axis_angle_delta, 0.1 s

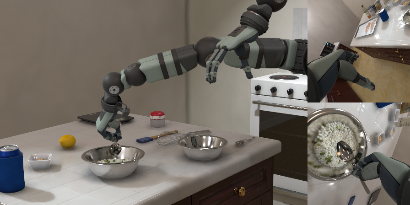R 612 -431 99, -56 -29 -77, 82 -33 -47, 0, tips 13 31 104, 17 42 103, 4 34 92, -10 46 102. L 459 63 354, 0 0 -100, -100 0 0, 81, tips 13 10 103, 18 -89 104, 3 -89 105, -11 -90 102. Camera 978 1110 531, -30 -93 -20, -95 31 -2

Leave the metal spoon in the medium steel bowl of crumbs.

right position: 0.3 0.5 -3.1; rotation: 0.77 -0.64 -0.01 0.7; thumb: -0.1 0.2 0.0; index: 0.0 -0.2 -0.1; middle: 0.0 0.0 0.0; ring: 0.0 0.0 0.0
left position: 0.1 0.0 0.0
